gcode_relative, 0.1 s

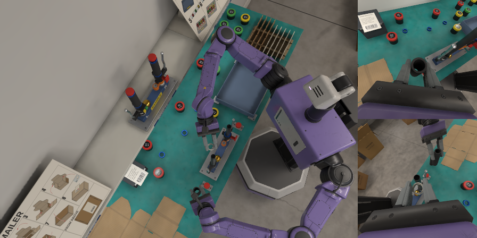R 465 -78 292, 14 69 -71, 98 -20 0, 29. L 601 60 180, 0 -71 -70, -100 0 0, 34. Base. Camera 605 214 1556, -4 -35 -94, -92 39 -10

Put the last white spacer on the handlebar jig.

T1 G91 G1 X1.3 Y7.8 Z-1.9 A0.0 B0.1 C1.0 S0.1
T2 G91 G1 X0.0 Y0.0 Z0.0 A0.0 B0.0 C0.0 S24.4
